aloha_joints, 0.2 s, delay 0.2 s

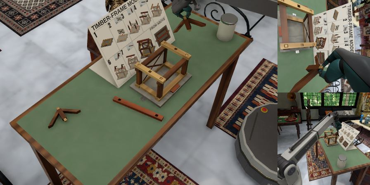R joints -24 108 300 -20 -95 -8, 778 269 292, -26 -49 -83, 87 25 -42, 0, tips 16 39 121, 16 61 122, 7 33 71, -8 29 64, -18 31 57. Torso joints 697. Base. Camera 469 1438 1188, 27 -57 -78, -90 -43 0
[-0.421, 1.879, 0.300, -0.343, -1.658, -0.134, 0.00, 0.016, 0.039, 0.121, 0.016, 0.061, 0.122, 0.007, 0.033, 0.071, -0.008, 0.029, 0.064, -0.018, 0.031, 0.057, 0.697, 0.000, 0.000, 0.000]

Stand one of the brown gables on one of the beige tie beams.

[-0.501, 1.872, 0.297, -0.497, -1.617, 0.203, 0.00, 0.017, 0.049, 0.117, 0.018, 0.049, 0.119, 0.007, 0.033, 0.071, -0.008, 0.029, 0.063, -0.017, 0.031, 0.058, 0.697, 0.000, 0.000, 0.000]
